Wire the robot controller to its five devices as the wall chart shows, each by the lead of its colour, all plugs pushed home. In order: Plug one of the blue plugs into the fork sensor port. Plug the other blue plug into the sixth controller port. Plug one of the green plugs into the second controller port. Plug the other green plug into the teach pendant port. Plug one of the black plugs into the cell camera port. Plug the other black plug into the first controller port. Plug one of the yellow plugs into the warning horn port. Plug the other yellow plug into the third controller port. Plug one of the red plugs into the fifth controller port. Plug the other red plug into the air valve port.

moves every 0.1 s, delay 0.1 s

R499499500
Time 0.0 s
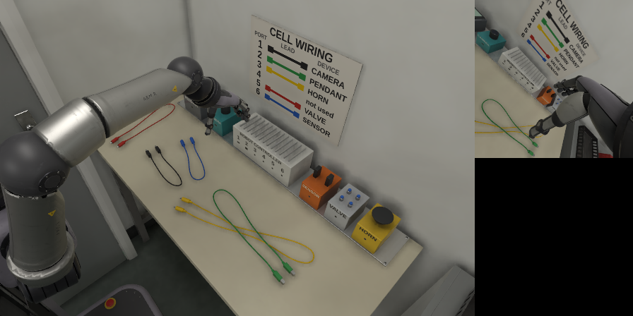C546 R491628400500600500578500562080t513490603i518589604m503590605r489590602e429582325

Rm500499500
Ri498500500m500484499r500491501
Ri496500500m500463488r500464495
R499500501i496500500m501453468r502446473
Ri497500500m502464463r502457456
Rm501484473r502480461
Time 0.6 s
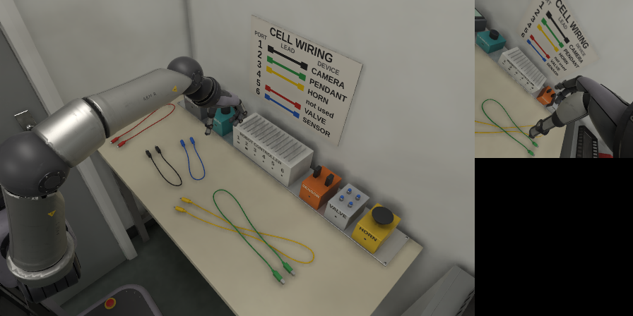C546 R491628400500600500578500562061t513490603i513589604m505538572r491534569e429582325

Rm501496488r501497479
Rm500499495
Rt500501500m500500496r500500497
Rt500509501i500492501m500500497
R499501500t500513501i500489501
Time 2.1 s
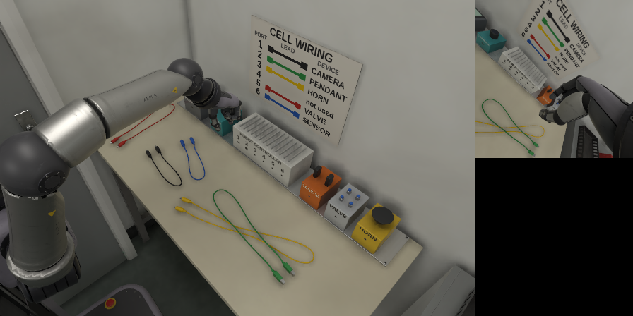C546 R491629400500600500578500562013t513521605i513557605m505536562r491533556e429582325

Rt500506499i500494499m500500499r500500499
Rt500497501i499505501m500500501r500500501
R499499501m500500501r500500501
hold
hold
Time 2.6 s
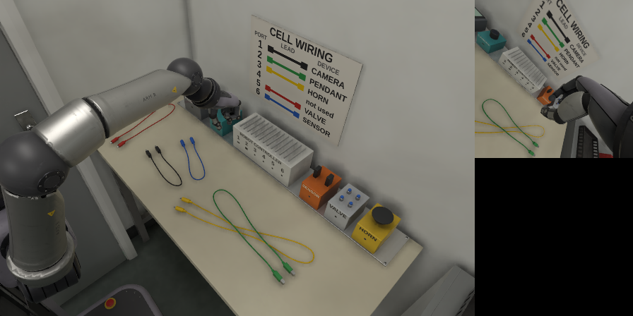C546 R491629400500600500578500562010t513523604i513556605m505536562r492533555e428582325

R499499501
R499494501e500494500
R499486500e500486500
R499479500e500479500
R499478500e500478500
R499483500e500483500
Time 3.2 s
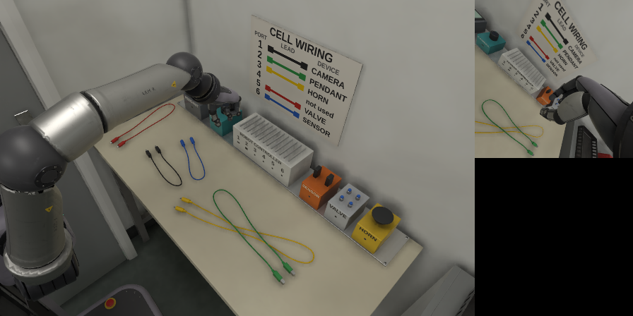C546 R491624400500600500578500562011t513523604i513556605m505536562r492533555e428577325

hold
R499497501
hold
hold
B500500503
B500499513
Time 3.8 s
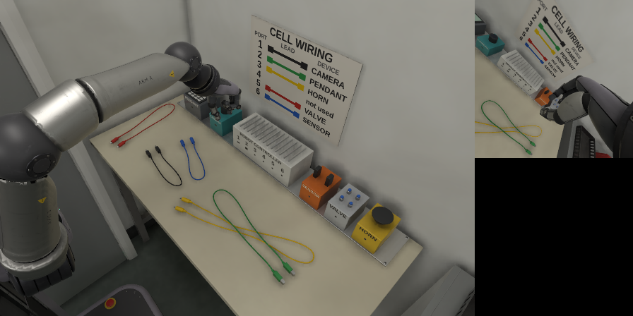C546 R491621400500600500578500563011t513523604i513556605m505536562r492533555e428575325

B501498527
B501497542
B502497554
B502496564
B502496571
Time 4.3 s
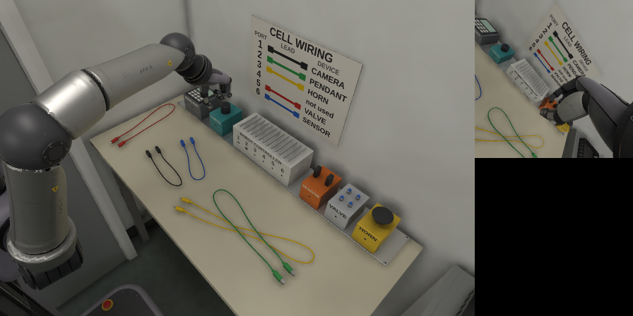C546 R483621415500600500569500572011t513523604i513556605m505536562r492533555e431575334

B502496575
B502496576
B502496573
B502496568
B502496559
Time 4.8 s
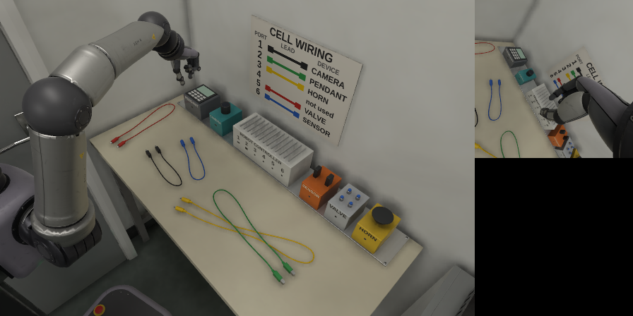C546 R460621442500600500547500588011t513523604i513556605m505536562r492533555e432575350

B501497548
B501498535
B500499521
hold
hold
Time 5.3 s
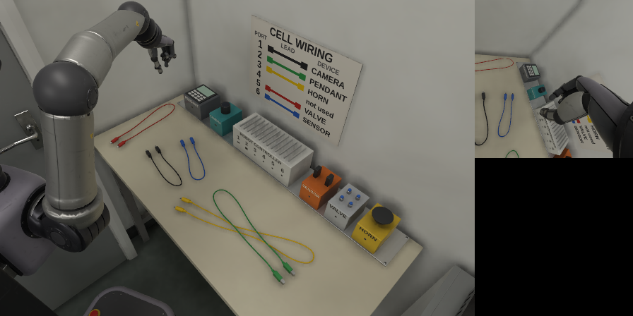C546 R446621453500600500535500594011t513523604i513556605m505536562r492533555e431575356

hold
hold
hold
R498500501
R496502504501499502500
R491508512503496505500e503503508
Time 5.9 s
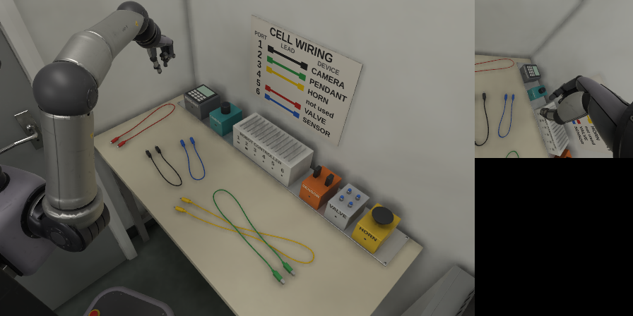C546 R447621453500600500535500594011t513523604i513556605m505536562r492533555e432575357

R484516523505494509500e506506516
R477524535508492513500e508509524
R472530545512492518500e511514531
R471535552516493521500e513519536
R476540557519498522500e515525541
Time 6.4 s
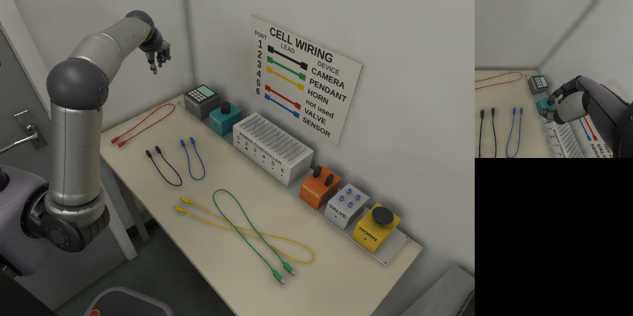C546 R437631468479597512525494597011t513523604i513556605m505536562r491533555e435579367

R485544559520505522500e517530544
R497552558519513521500e518536545
R511562552516522518500e518542544
R525575541511530514500e517546541
R536586526504535509500e516549538
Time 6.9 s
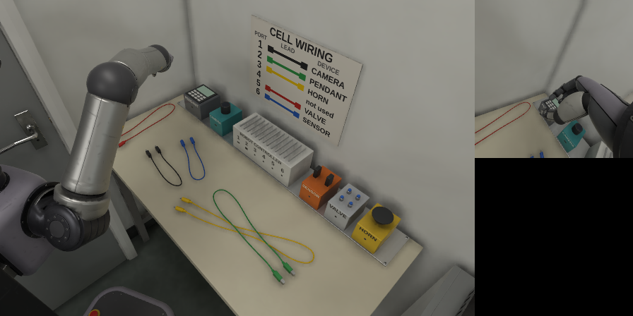C546 R435650491459583538542480588011t513523604i513556605m505536562r491533555e442594386

R541596509496537505500e514550533
R542601491489537502500e513550528
R538600477483535500500e510548523
R531593466480531499500e508543518
R522580462479525498500e504536514
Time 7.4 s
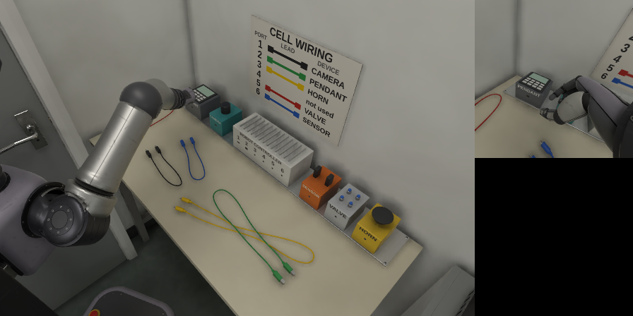C546 R453694490479587545584492554011t513523604i513556605m505536562r492533555e447615397

R513562464482519499500e503528510
R507541472486512499500
R503522483492507499500
hold
R499502498
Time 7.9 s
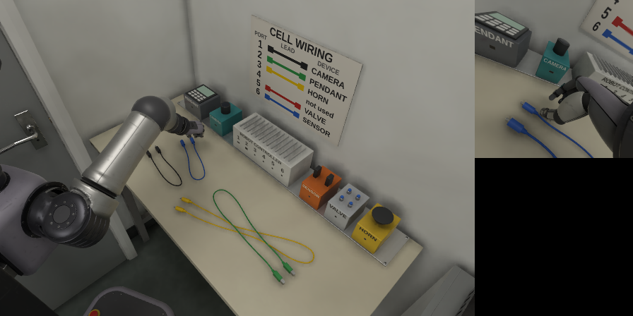C546 R457712480487594532592500538011t513523604i513556605m505536562r492533555e448622400

hold
hold
hold
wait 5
R497502503
R494505508
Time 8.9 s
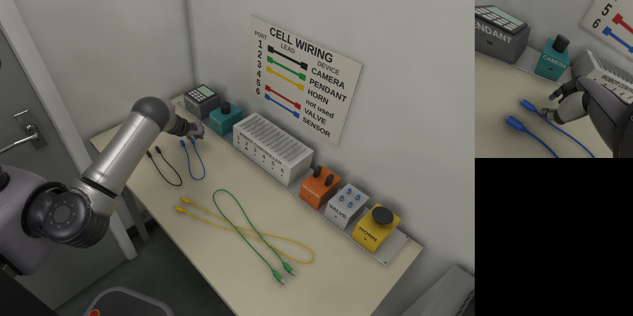C546 R457713480487594532593500538011t513523604i513556605m505536562r492533555e447623400

R492511512
R491515513
R492517511
R494517508500499500500
R497515504
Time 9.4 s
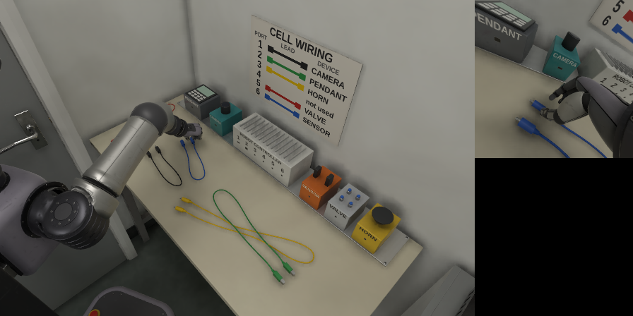C546 R454720485487594531592500538011t513523604i513556605m505536562r492533555e444631404

R498511502
R499506500
hold
hold
hold
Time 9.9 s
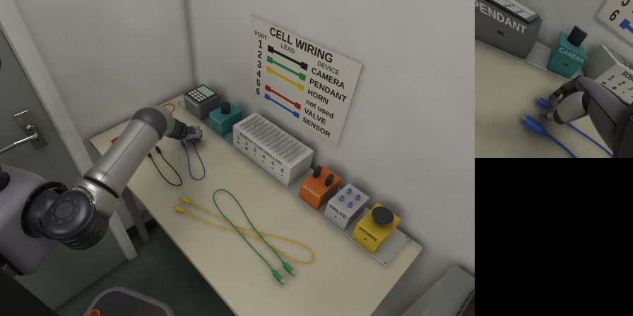C546 R454722485487594531592500539011t513523604i513556605m505536562r492533555e443634404

hold
R499501499
R499502499
R499503499
hold
R499501499
hold
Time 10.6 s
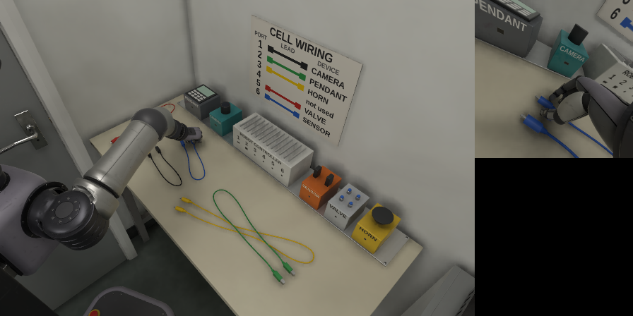C546 R454723485487594531592500539011t513523604i513556605m505536562r492533555e443634404

hold
hold
Rt500505500i500497500
Ri500496500
Rt499505500i500496500
Rt499505500i500496500
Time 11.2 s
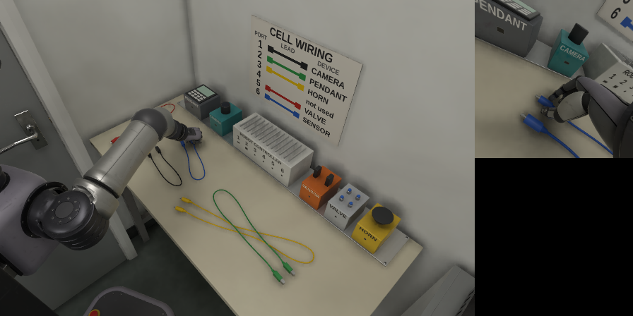C546 R454723485487594531592500539005t513527605i513553605m505536562r492533555e443634404

Ri500496500
Rt500501500i500498500
Rt501509497i502492497m500500499r500500499
Rt502517493i503483493m500500497r500500498
Rt503524490i504478490r500500497
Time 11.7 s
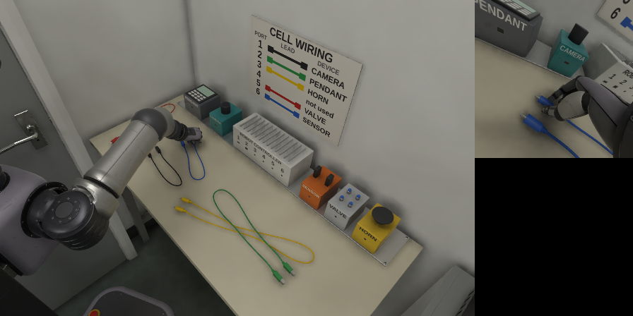C546 R454723485487594531592500539001t513530604i513550605m505537560r492534554e443634404

Rm500500497
Rt501516494i502485494m500500497r500500498
Rt500510497i501491497r500500498
Rt501510497m500500497r500500498
Rr500500498
Rm500500498r500500498
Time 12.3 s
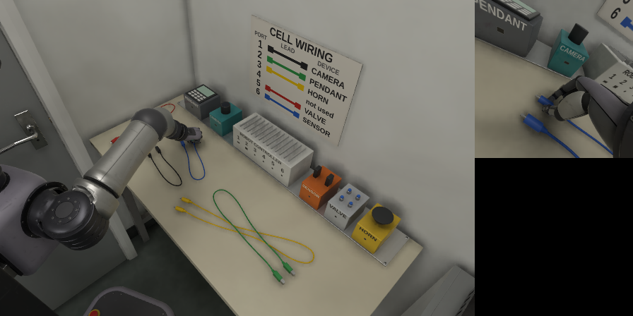C546 R454723485487594532592500539002t513529604i513551605m505537556r492534551e443634404

Rm500500498r500501498
R499494499
R499487498
R502476492500501500500m500501498r500501499
R507467484500503500500
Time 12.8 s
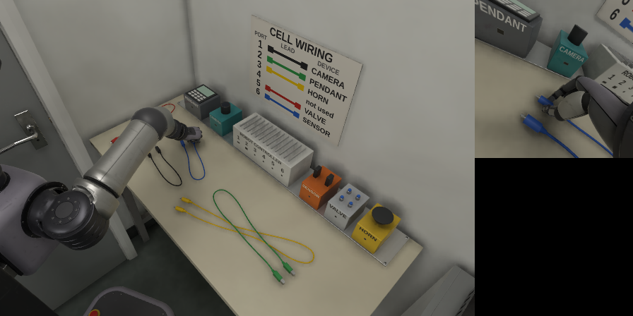C546 R454721485487594531592500539002t513529604i513551605m505537554r491535548e444631404

R517465471500508500500
R528467459500514500500t501512496i502489496r500501499
R537475450500518500500t501515495i502486495
R542482445500520500500t502517493i503484494
R544488444500521500500t502519492i503482492
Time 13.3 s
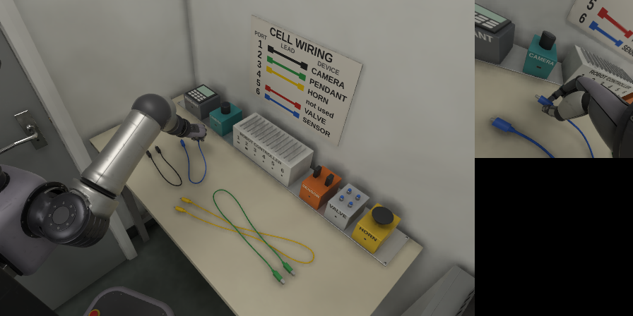C546 R466708468493594534598500520002t513530604i513551605m505538552r491536547e452615395

R545492443499522500500t503521491i504479491
R545495444499522500500t503522490i505478490
R545497444499522500500
R546498444500522500500i504478490
R546499445500521500500
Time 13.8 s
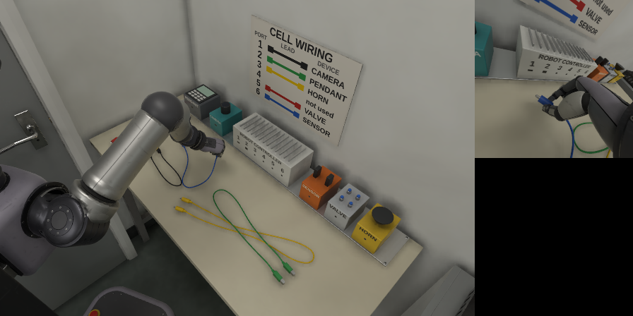C546 R484706447502594534600500492001t513531604i513550605m505538552r491536547e461608383

R546499445500521500500t502519492i504480492
R546500446499521500500t502516494i502482493
R547501446499521500500t501513496i502486495
R547502446499521499500t501509497i502490496
R548502447500522499500
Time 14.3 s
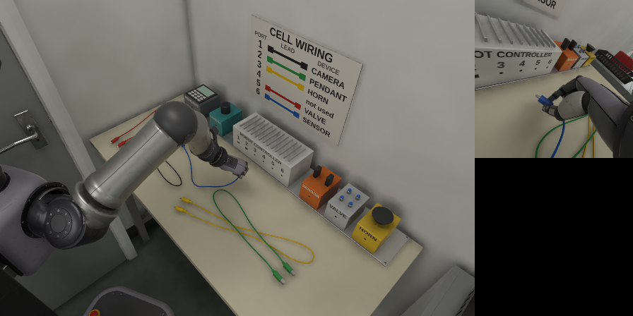C546 R505706424512594532592501462002t513530604i513551605m505538552r491536547e470607371

R548503448500522499500
R550504449500522500500
R550506451499522500500
R549508457499520500500
R545510465499517499500
